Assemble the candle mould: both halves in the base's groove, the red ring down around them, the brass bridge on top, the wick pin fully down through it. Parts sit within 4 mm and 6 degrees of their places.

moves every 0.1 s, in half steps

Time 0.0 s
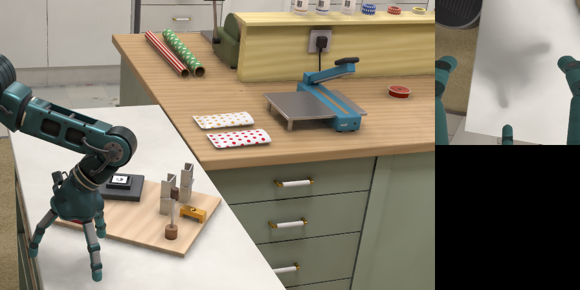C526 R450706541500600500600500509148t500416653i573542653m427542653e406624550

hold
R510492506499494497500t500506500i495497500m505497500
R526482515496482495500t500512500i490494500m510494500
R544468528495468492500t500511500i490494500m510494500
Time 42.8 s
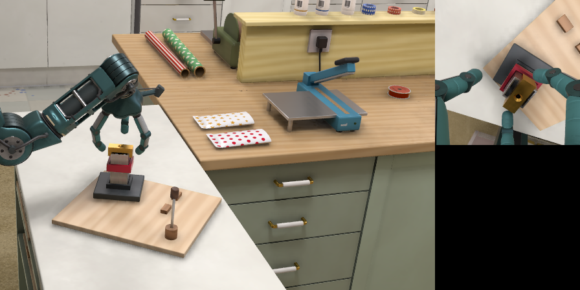C526 R460686631499598520500520402081t500452652i542524652m457525652e407667580

R500456500e500458500
R498452499e502456501
R500452500e502458501
R500460500e500460500
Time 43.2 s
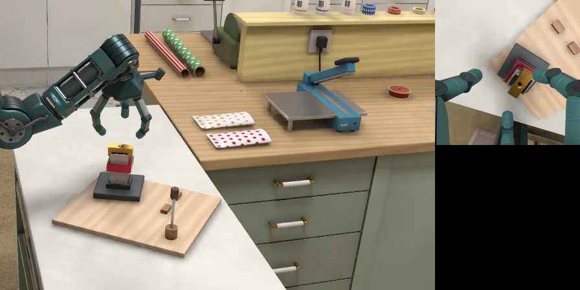C526 R460676631499598520500520402081t500452652i542524652m457525652e408658580

R500474500e495466497
R500490500
hold
hold
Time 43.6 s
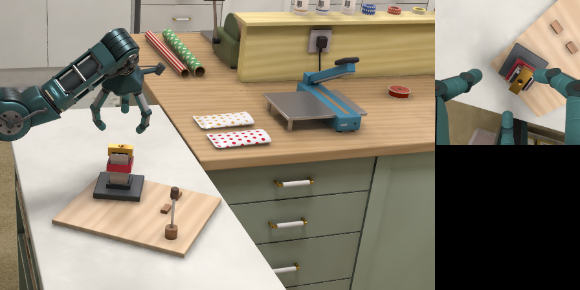C526 R460674631499598520500520402081t500452652i542524652m457525652e407653580

hold
hold
R511500481498504499500t500504500i497498500m503498500
R525502461496508500500t500510500i492495500m508495500
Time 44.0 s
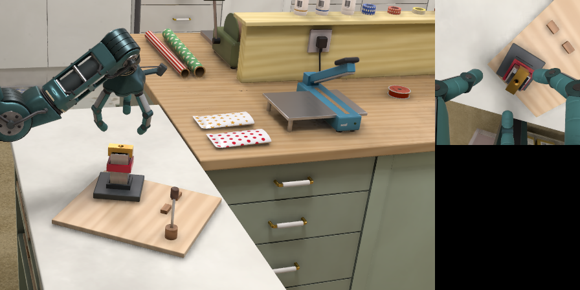C526 R461674628500598519498519402077t500454653i541524652m459524652e407654580

R539506442495512501500t500512500i490494500m510494500
R548508426493516500500t500512500i490494500m510494500
R554508416492518502500t500512500i490494500m510494500
R556506412492518502500t500505500i491495500m509495500
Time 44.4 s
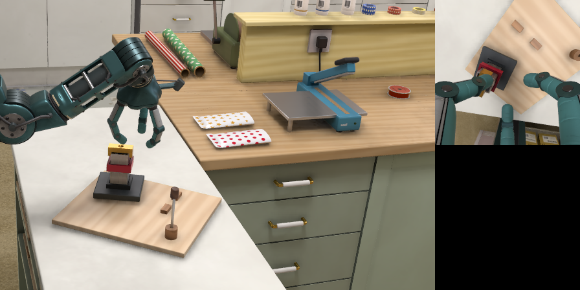C526 R471675614500599515487515402051t500468653i530517652m470517652e412652574

R558506413492518502500t500505500i496498500m504498500
R557508415492518502500t500501500
R557508415490520501500t500506498i495497498m505497498
R555508414490518501500t500501500i498499500m502499500
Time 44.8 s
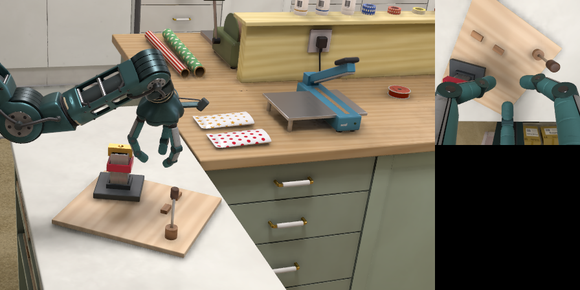C526 R485677593500600508472507404037t500474652i524514651m476514651e418647567

R553508418492518502500t500503499i496498499m504498499
R547508428494516503500t500507498i492495497m508495497
R533514452495510501500t500499501i501500501m500500501
R517520475497506501500
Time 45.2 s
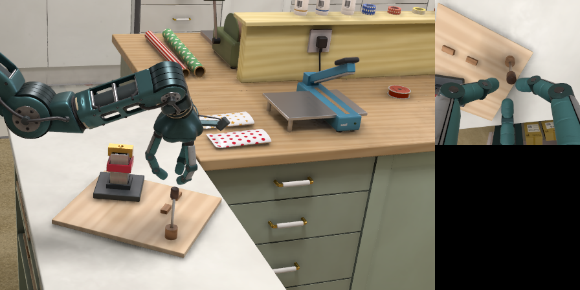C526 R494680579498600504462503407031t500476652i520512651m480512651e424642561

R506516490
Rt500498500
Rm499501500
hold
R500502500
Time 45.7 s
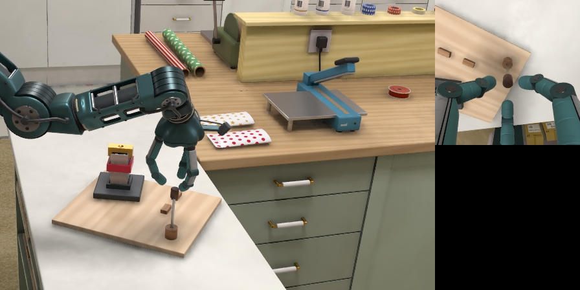C526 R494682578498600503462503408038t500473652i523514653m477513652e425641561

R499514502
R499528502
R502534501
R502530501
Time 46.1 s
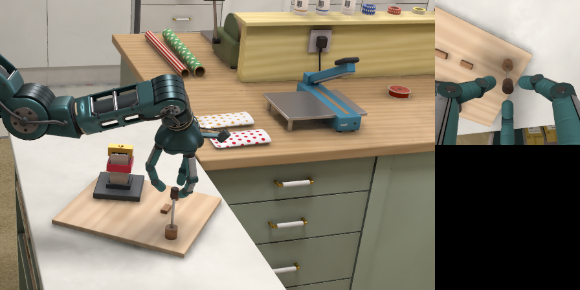C526 R494687579498600503462502408038t500473652i523514653m476514652e424642561

R500518500
hold
hold
hold
hold
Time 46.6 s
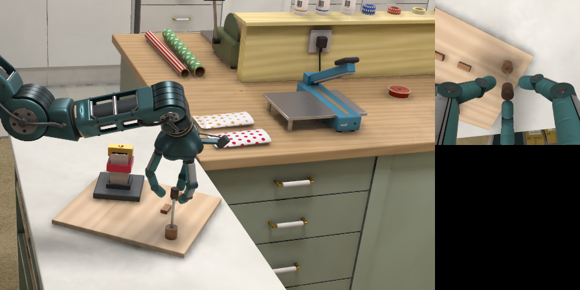C526 R494689579498600503462503408038t500473652i523514653m476514652e423643561

Rt500502500i497498500m502499500
Rt500508500i493496500m507496500
Rt500512500i489494500m510494500
Rt500512500i489494500m511494500
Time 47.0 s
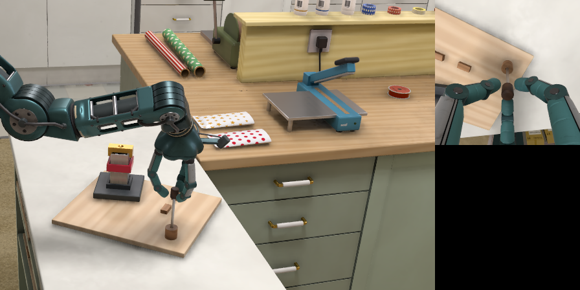C526 R494689579498600503462503408024t500480652i518510653m482510653e423643561

Rt500502499i496498498m504498498
Rt500508496i489494494m511494494
Rt500514492i481489488m519489488
Rt500518491i477487485m522487486
hold
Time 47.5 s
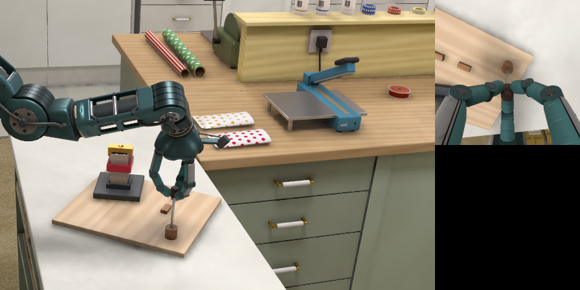C526 R494689579498600503462503408011t500486651i512507651m487507651e423643561

R500496500
R500478500
R500458500
R500452500
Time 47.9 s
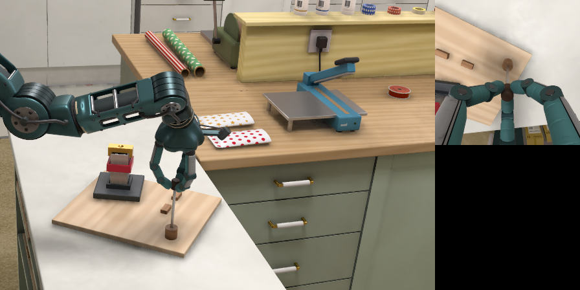C526 R494684579499600503462503408011t500486651i512507651m487507651e424642561

R500456500
R500474500
hold
hold
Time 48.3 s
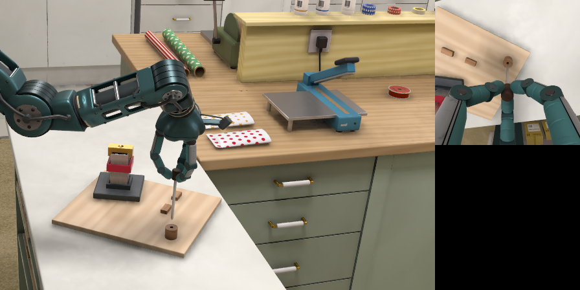C526 R494678579498600503462503408011t500486651i512507651m487507651e425641561

R488488516
R475474531
R462462549498500499500
R452452562
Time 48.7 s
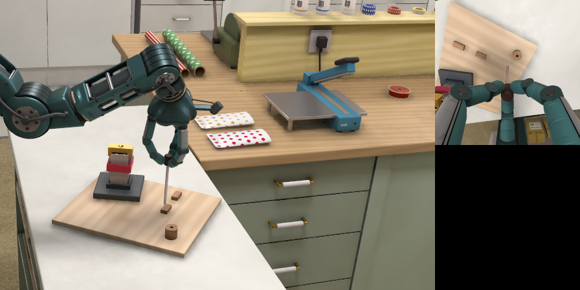C526 R488672587499600503462502408011t500486651i512507651m487507651e423643564

R447448571497500501500
R446448573497500501500
R445450574
R444452576498500499500
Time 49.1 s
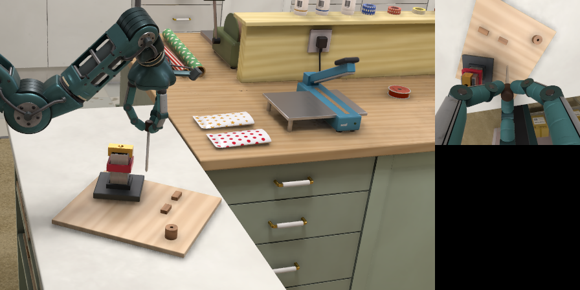C526 R476661603500600501461501408011t500486651i512507651m487507651e420645573

R442462579
R441472584
R445488581
R452504574
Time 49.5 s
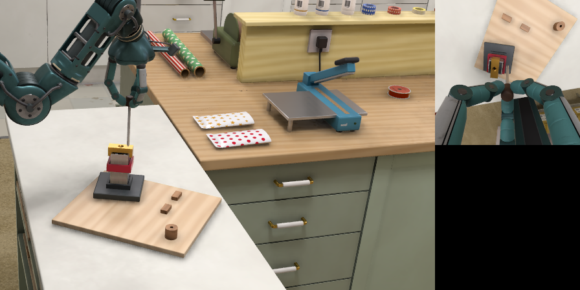C526 R463656621500600500462501408011t500486651i512507651m487507651e416646584

R466514554
R481518533
R492512514
hold
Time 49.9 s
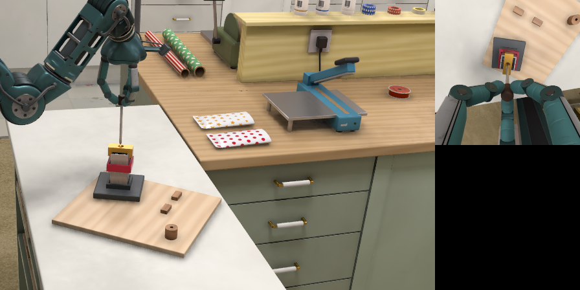C526 R460659627500600501461500408011t500486651i512507651m487507651e412648588

hold
R501506498
R501512498501500498500
R500516500
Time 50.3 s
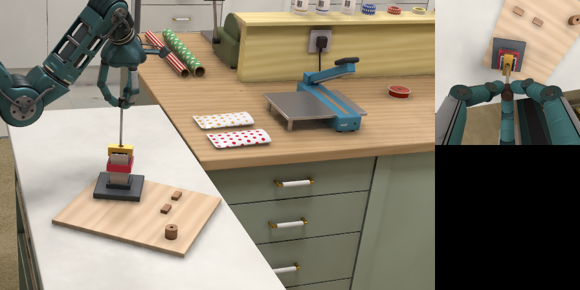C526 R460661627500600501462501408011t500486651i512507651m487507651e411649588

R500520500
R500530500
R501540498
R500552500
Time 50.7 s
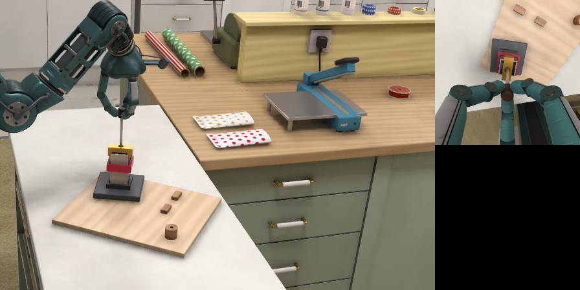C526 R460668627501600501461501408011t500486651i512507651m487507651e408651586

R498560499
R498560499t500517491i479487486m521486486
R500554500
R500542500i479487486m521486486
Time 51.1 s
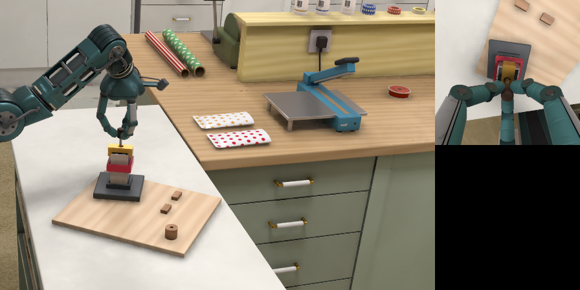C526 R460681627500600501462501408011t500486651i512507651m487507651e402656583

R500528500i479487486m521486486
R500520500i479487486m521486486
R500518500i479487486m521486486
Ri479487486m521486486
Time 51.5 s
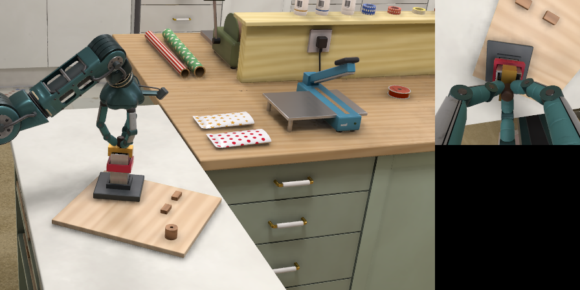C526 R460685627501600501462501408011t500486651i512507651m487507651e400657582

Ri479487486m521486486
Ri479487486m521486486
Ri479487486m521486486
Rt500513493i484490490m516489490
Rt500504498i494496497m506496497
Rt500499500i501500500m499500500
Rt500499500
Rt500499500i501501500m499501500
Rt500498500i502501500m498501500
Rt500494500i506503500m495503500
